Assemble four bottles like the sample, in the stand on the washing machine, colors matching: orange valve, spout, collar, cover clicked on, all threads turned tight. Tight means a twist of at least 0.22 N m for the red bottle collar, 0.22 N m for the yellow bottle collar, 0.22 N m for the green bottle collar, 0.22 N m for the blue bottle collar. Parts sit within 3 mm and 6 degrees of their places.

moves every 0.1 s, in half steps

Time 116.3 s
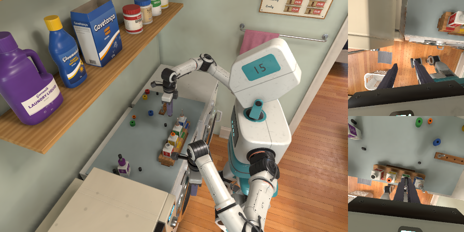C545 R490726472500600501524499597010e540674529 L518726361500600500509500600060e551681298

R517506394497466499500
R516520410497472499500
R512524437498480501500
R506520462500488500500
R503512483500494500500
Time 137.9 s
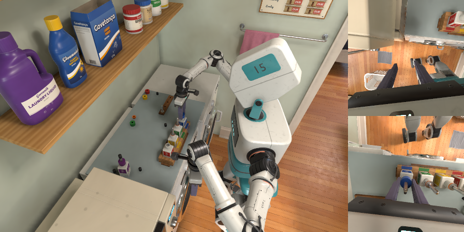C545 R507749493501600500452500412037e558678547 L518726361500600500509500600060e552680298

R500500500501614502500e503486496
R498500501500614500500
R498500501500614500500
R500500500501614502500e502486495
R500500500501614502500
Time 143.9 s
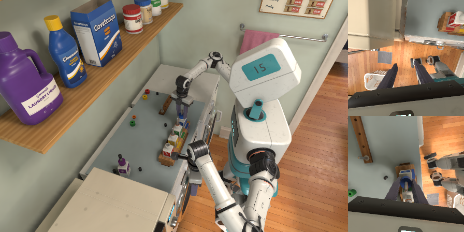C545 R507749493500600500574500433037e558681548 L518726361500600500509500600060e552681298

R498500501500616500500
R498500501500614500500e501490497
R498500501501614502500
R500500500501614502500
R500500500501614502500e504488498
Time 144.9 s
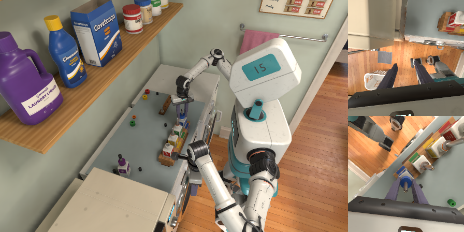C545 R507750493500600500402500480037e559676547 L518726361500600500509500600060e552681298

R498500501500614500500e499486494
R500500500500606500500
R500500500500566500500
R500500500500524500500
hold
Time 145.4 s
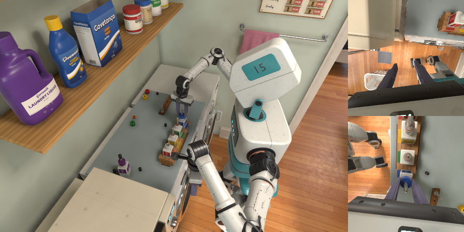C545 R507750493500600500409500542037e559674546 L518726361500600500509500600060e552681298

hold
R500500500500498500510
R500500500500498500509
hold
hold
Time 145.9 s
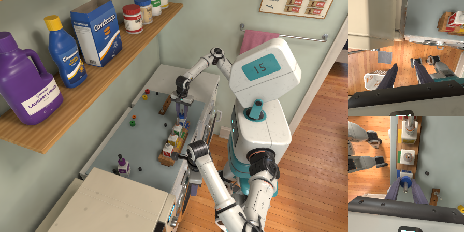C545 R507750493500600500409500541037e559674546 L518726361500600500509500600060e552681298

hold
hold
R500500500500492500500
R500500500500452500500
R500500500500408500500
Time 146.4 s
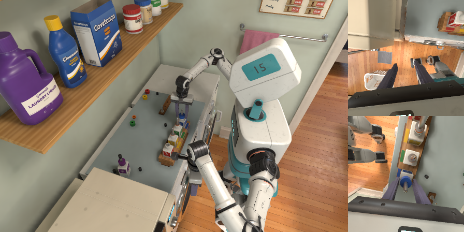C545 R507750493500600500401500516046e559674547 L518726361500600500509500600060e552681298

R500500500500390500500e499508503
R500500500500386500500
R500500500500386500500
R500502500500386500500e499508503
R498500501500386500500
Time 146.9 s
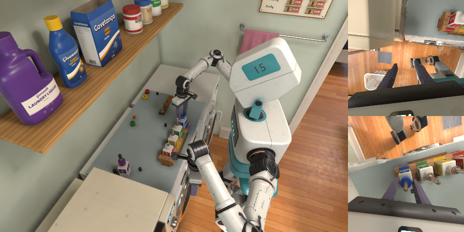C545 R507750493500600500440500420046e558677547 L518726361500600500509500600060e552680298

R500500500500384500500
R500500500500384500500
R500500500500386500500e501506502
R500500500500386500500
R499500498500386500500
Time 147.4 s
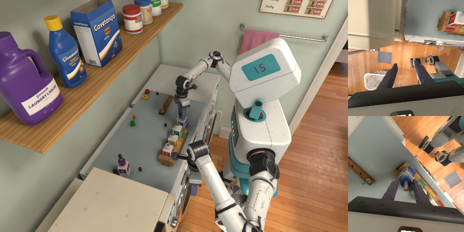C545 R507750492500600500545500411046e558680548 L518726361500600500509500600060e552681298

R500500500500386500500e498506501
R501500502500386500500
R500500500500386500500
R500502500500386500500
R500500500500386500500e500502500
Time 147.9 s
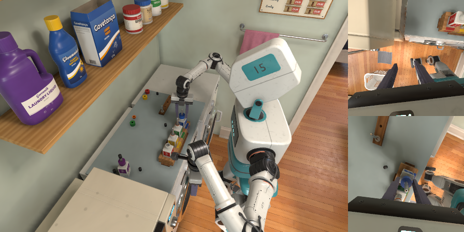C545 R507750493500600500600500499046e558683548 L518726361500600500509500600060e552681298

R500500500500384500500
R499500498500384500500
R500500500502386499500
R501500502502386499500e497504499
R500500500500386500500
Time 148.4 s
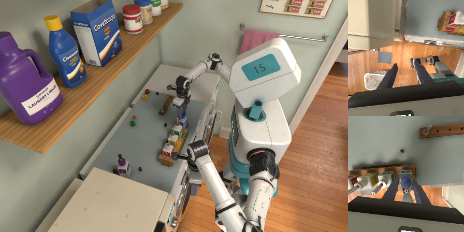C545 R507750493500600500546500589046e557684549 L518726361500600500509500600060e552681298

R500500500500386500500
R500500500502386499500e497502499
R500500500502386499500
R500500500500392500485
R500500500500434500500
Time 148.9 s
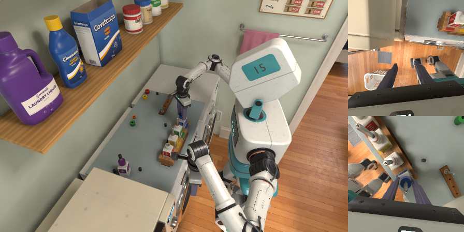C545 R507750493500600500452500588046e557686549 L518726361500600500509500600060e552681298

R500500500500478500500
hold
hold
hold
hold
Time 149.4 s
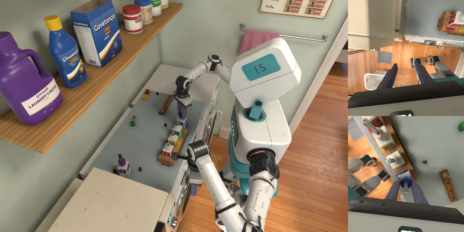C545 R507750493500600500444500583037e557687549 L518726361500600500509500600060e552681298

hold
R500500500500508500500
R500500500500548500493
R500500500500592500504e502490499
R500500500500612500500
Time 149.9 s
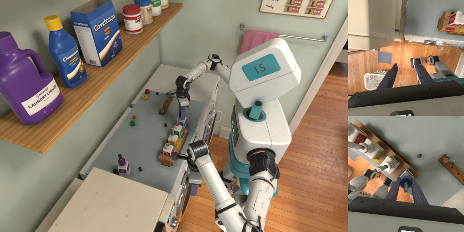C545 R507750493500600500478500597037e557686549 L518726361500600500509500600060e552681298

R500500500500614500500
R500500500500614500500e503492501
R500500500498616501500
R500500500500614500500
R499500498500614500500e502490499
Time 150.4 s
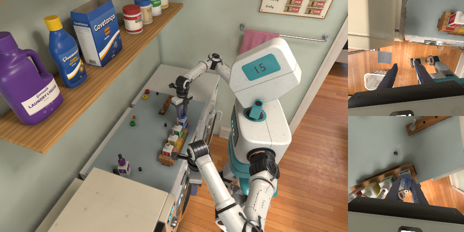C545 R507750493500600501583499556037e557684548 L518726361500600500509500600060e552681298

R499500498498616501500
R499500498498614501500
R499500498500614500500
R499500498500610500500e502490499
R500500500499590503500
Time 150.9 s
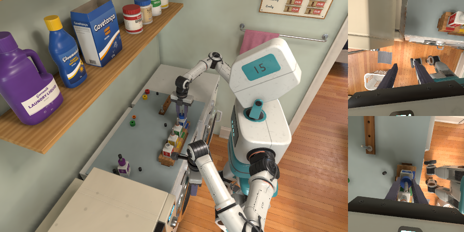C545 R507750493501600500589500455037e557682548 L518726361500600500509500600060e552681298

R499500498499568503500
R498500501500558500500
R499500503500554500500
R500500500500534500500
hold
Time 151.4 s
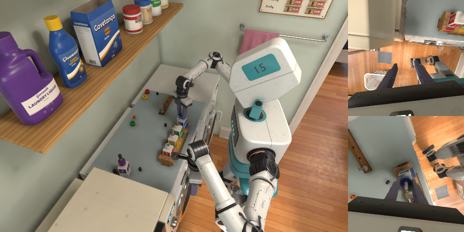C545 R507750493500600500564500423037e558681548 L518726361500600500509500600060e552681298

R500500500500504500500
hold
R500500500500504500513
hold
hold
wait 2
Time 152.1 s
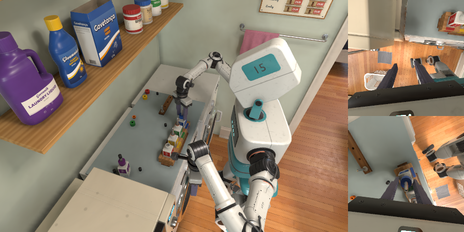C545 R507750492500600500562500422050e558681548 L518726361500600500509500600060e552681298

hold
R500496500
R500472500e503484496
R500444500e505476496
R500422500e506470495
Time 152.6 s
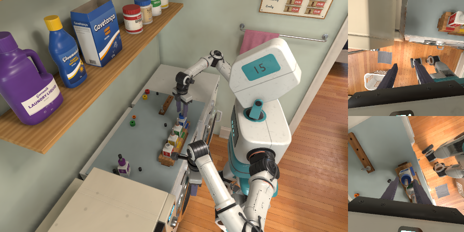C545 R507741493500600500562500422050e558679548 L518726361500600500509500600060e552681298

R500412500e504464489
R499428498
R502452499
R500478500
R500494500
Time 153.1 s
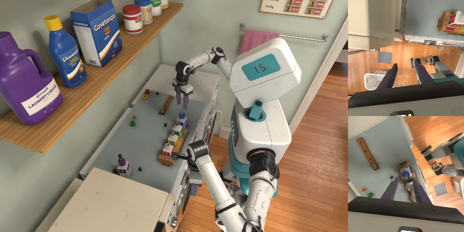C545 R507727492500600500562500422050e559672546 L518726361500600500509500600060e552681298

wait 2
B500500501
B500500511
B500500528
R499500498 L501500497 B500500544
R498500496 B500500554
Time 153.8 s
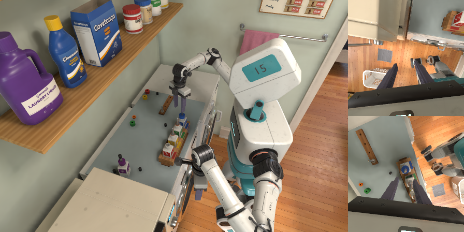C545 R502727485500600500568500427050e549672542 L523726355500600500501500600060e562681294

B500500557
B500500551
B500500537
B500500518
hold
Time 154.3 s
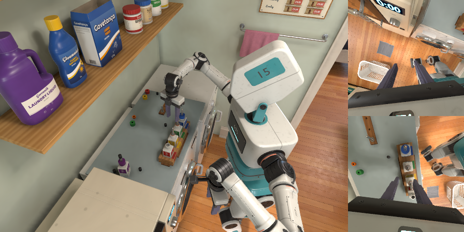C545 R494727467500600500579500439050e531672531 L535726342500600500485500599060e583681289

R501500504 L498500502
hold
hold
hold
R489500523502492498508
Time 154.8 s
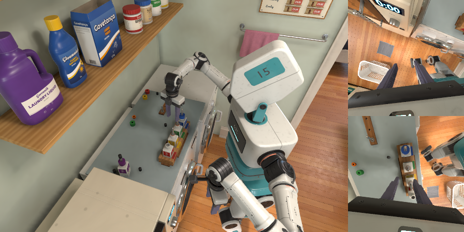C545 R494727467500600500579500438050e531672531 L535726342500600500485500599060e582681289

R476500550505482497500
R461508576507472496500
R451516595509466494500
R447524604511464495500
R447530604514462497500e507514513
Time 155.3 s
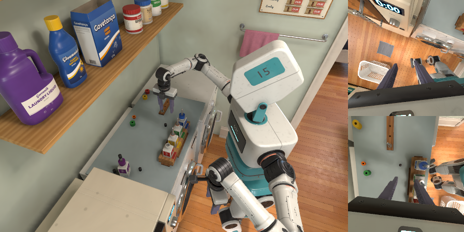C545 R484729486504600506591499458058e533678536 L535726342500600500485500599060e583681289

R446534602514462497500e506514511
R446536602512462497500e504516509
R446542602512462499500
R444542600513462501500
R444544600513464501500
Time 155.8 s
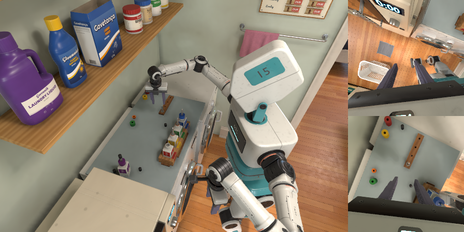C545 R468741517501598519600499497058e534682538 L535726342500600500485500599060e583681289

R444546598513464503500
R445546596513462503500
R445546596513462505500
R443548596513464505500
R441548597511464506500
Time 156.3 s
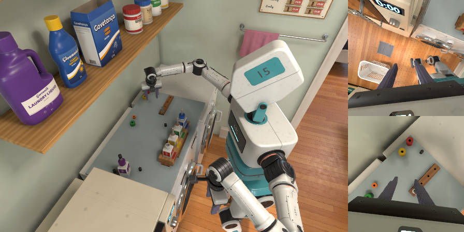C545 R454754545492595529595499531058e533688539 L535726342500600500485500599060e583681289

R441548595512464508500e493516495
R442546592512464508500
R445540584510466508500
R452536572508470508500
R462524553506478507500
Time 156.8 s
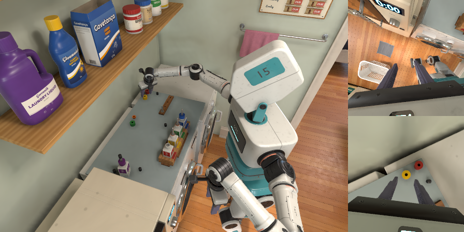C545 R441765567479592532582499557058e529695536 L535726342500600500485500599060e583681289

R475514534503486505500
R485506516503492503500
hold
hold
hold
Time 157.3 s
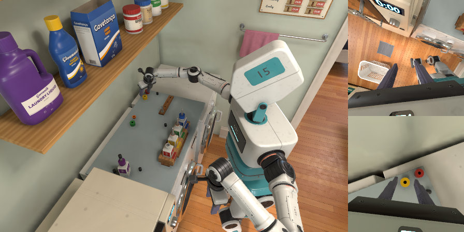C545 R437768574473591532576500565058e527698534 L535726342500600500485500599060e583681289

R498516498
R499532496
R499536496
R500532498
R500526500
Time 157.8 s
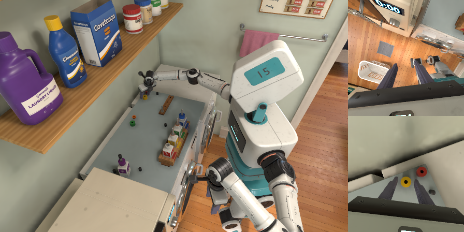C545 R437775573473591532576500565058e526701533 L535726342500600500485500599060e583681289

R500518500
R500508500
R500504500
hold
R500500500500500502460
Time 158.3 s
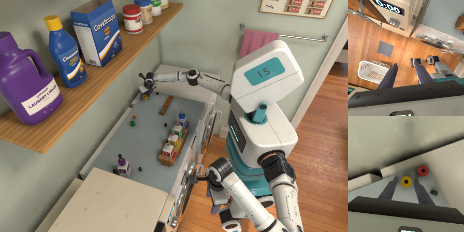C545 R436778574473591532576500565058e526702532 L535726342500600500485500599060e583681289

R500500500500500502460
R500500500500500500460
R500500498500500500460
R500500500500500500490
R500500500500500500490
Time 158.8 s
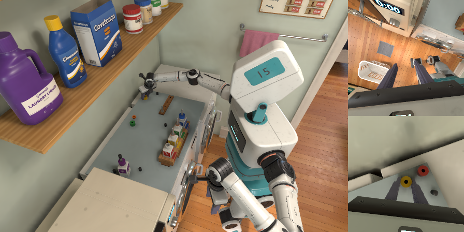C545 R437778574472590532576500565037e526702533 L535726342500600500485500599060e583681289

R500500500500500500490
hold
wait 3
R504478491500498500500
R509458477500492500500
R521448456500482498500
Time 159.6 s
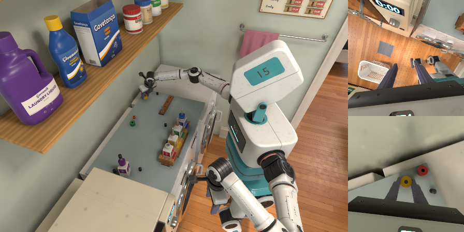C545 R437773571471590532574500567037e530699536 L535726342500600500485500599060e583681289

R529448436500474498500
R536448419500468500500
R543448407500462500500
R548448400498458498500
R547450396497458497500
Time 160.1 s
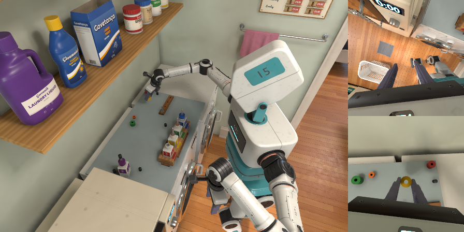C545 R448759548462590521549500587037e547693549 L535726342500600500485500599060e582681289

R547454396500458498500
R549456395500458498500
R548454393498458498500
R548456393500456498500e515488505
R550458393500456498500
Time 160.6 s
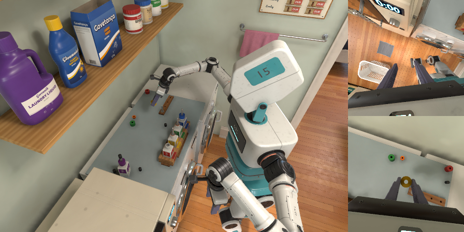C545 R461746519457590505511499599037e555692553 L535726342500600500485500599060e582681289

R552458390498456498500
R552460390499456496500
R550462391500456498500
R552464390500456498500
R554464390498454498500
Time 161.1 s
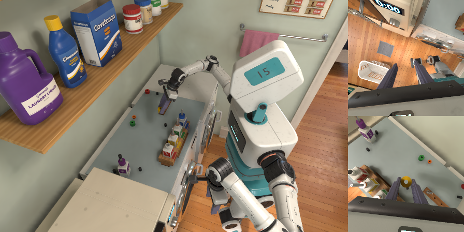C545 R475735489459590488470499595037e553689551 L535726342500600500485500599060e582681289

R554466390498454498500e473470481
R554470390500456498500
R553474394500458498500
R549482403498462498500
R537496426498470500500
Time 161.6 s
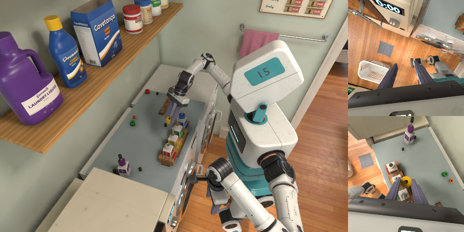C545 R490727460468591473435500576037e543681544 L535726342500600500485500599060e582681289

R525508454498480500500
R513510477498490498500
hold
hold
R498500500
hold
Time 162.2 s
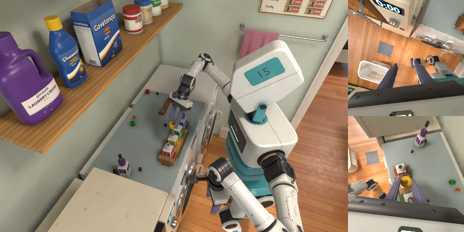C545 R493728453471591469428501569037e541681543 L535726342500600500485500599060e583681289

R498504500
R498520500
R498538500e503506503
R500548500
R500548500
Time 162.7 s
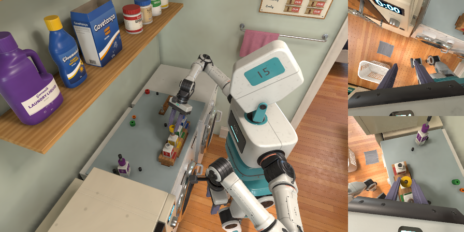C545 R493736453471591469428501569037e541683543 L535726342500600500485500599060e583681289

R500544500
R500532500
R500516500
hold
hold
R500502502
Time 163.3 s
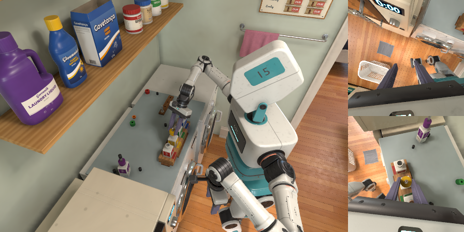C545 R493743453471591469428501569037e541685544 L535726342500600500485500599060e583681289

R502504502
R502508500
R500512500
R500514500
R500512500
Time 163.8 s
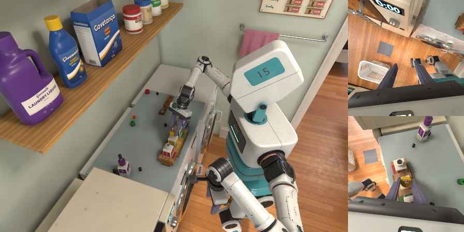C545 R493746454471591469428501569037e541686544 L535726342500600500485500599060e583681289

R500506500
R500502500
hold
hold
R500502500
R500506500500500500513
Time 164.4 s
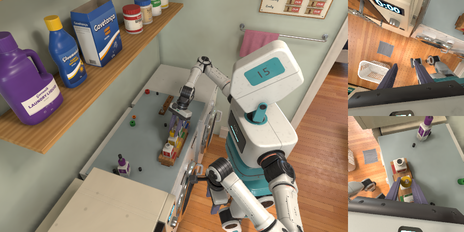C545 R493746454471591469428501569037e541687544 L535726342500600500485500599060e583681289

hold
hold
hold
hold
hold
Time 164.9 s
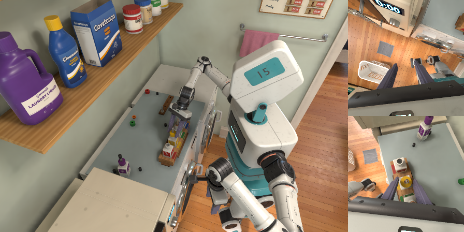C545 R493747454471591469428501569050e541687544 L535726342500600500485500599060e583681289

R500500500502500500500
R500500500512500489500
R500500502522500479500
R502500500527500476500
R502502502529500473500e448462438
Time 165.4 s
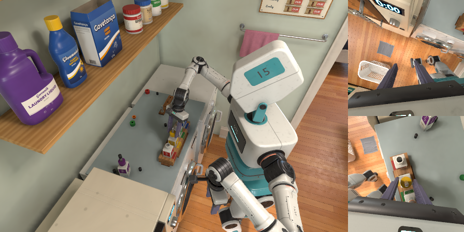C545 R493747454486598485428500569050e532682536 L535726342500600500485500599060e582681289

R503504503527500474500
R503504503525500476483
R502502502515498486500
R500500500505500497500
hold
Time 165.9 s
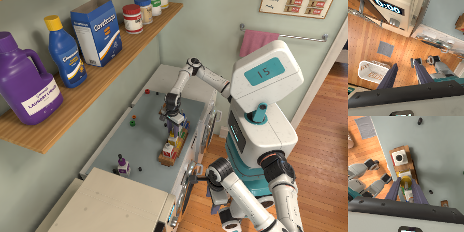C545 R494748454500600500428500569037e523677523 L535726342500600500485500599060e582681289

R500500500500500500500
hold
R500500500500508500500
R500502500500548500500
R500502502500588500500
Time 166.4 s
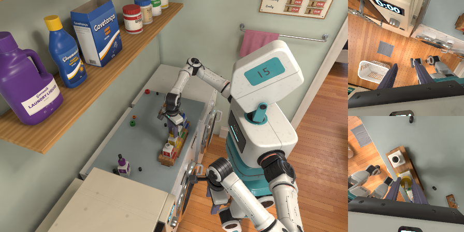C545 R494748454500600500440500580037e523677523 L535726342500600500485500599060e583681289

R500502502500606500500e504488499
R500502502500610500500
R500502502502612500500e503484495
R500502502502612500500
R500502502500612500500e505482495
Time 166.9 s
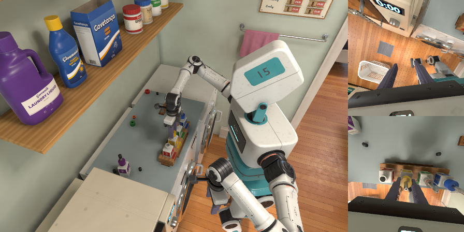C545 R494748454500600500549500587037e524673523 L535726342500600500485500599060e583681289

R500502502500610500500
R500502502502610500500
R500502502502610500500e502482491
R500502502502612500500
R500502502502612500500
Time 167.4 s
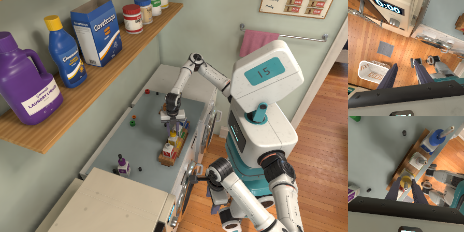C545 R494748454500600500600500500037e525669522 L535726342500600500485500599060e583680289

R500502502500610500500e507480492
R500502502500610500500
R500502502500612500500
R500502500502612500500e506478489
R500502500502610498500
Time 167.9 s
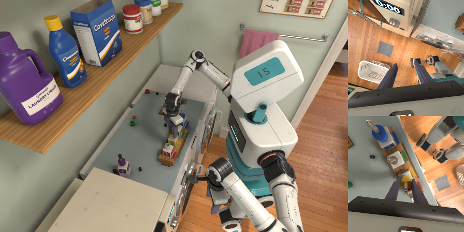C545 R494748454500600500548500412037e527664520 L535726342500600500485500599060e583681289

R500502502500610500500
R500502502500610500500e502494498
R500502500502610500500
R500502500502612500500e497502497
R500502500500612500500
